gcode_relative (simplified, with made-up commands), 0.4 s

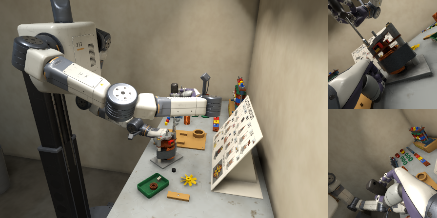R 494 68 319, -96 25 -13, 26 96 -8, 26, tips 16 22 125, 24 63 126, 6 64 126, -10 43 56, -22 41 51. L 466 91 18, 63 -11 -77, -76 13 -64, 0, tips 21 -44 80, 17 -47 124, 6 -44 74, -10 -41 66, -22 -39 60. Base. Camera 668 -846 644, -22 89 -39, 97 24 -1

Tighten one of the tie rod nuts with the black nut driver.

T1 G91 G1 X0.4 Y-2.4 Z-1.3 A0.1 B0.5 C-6.2 S10.7
T2 M100 (index) 0.3 1.8 -1.6
